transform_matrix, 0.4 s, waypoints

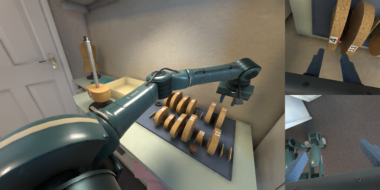R 301 -358 222, 0 0 -100, 0 -100 0, 110. L 694 137 151, 48 9 -87, -17 99 1, 35. Base. Head 50 28. Camera 88 70 425, 57 68 -47, 77 -64 0
right matrix: 1.000 -0.001 -0.001 0.301 -0.001 -1.000 -0.002 -0.358 -0.001 0.002 -1.000 0.222; gripper: 0.110
left matrix: -0.858 -0.172 0.484 0.694 -0.147 0.985 0.089 0.137 -0.492 0.005 -0.870 0.151; gripper: 0.035
base: 0.000 0.000 0.000
head: 0.872 0.490

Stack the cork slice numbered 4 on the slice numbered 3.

right matrix: 1.000 -0.001 -0.001 0.300 -0.001 -1.000 -0.001 -0.358 -0.001 0.001 -1.000 0.222
left matrix: -0.855 -0.172 0.489 0.695 -0.147 0.985 0.090 0.136 -0.497 0.005 -0.868 0.102
head: 0.871 0.490
